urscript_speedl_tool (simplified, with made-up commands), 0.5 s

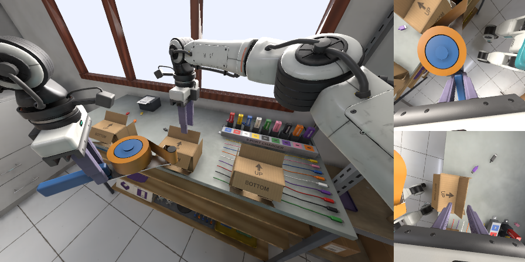R -38 305 425, 0 100 0, 36 0 93, 46. L -247 296 201, 0 100 0, 46 0 -89, 22. Base. Head -7 38. Camera 479, 0 61 79, 100 0 0

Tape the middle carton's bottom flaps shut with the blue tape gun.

right: speedl(in_tool([0.003, 0.000, 0.100, 0.00, 0.00, 0.02]), a=5)
right: rq_move(179)
left: speedl(in_tool([0.070, 0.059, 0.183, 0.00, 0.02, 0.13]), a=5)
left: rq_move(255)
set_base([0.000, 0.000, 0.000])
set_head([0.00, 0.00])
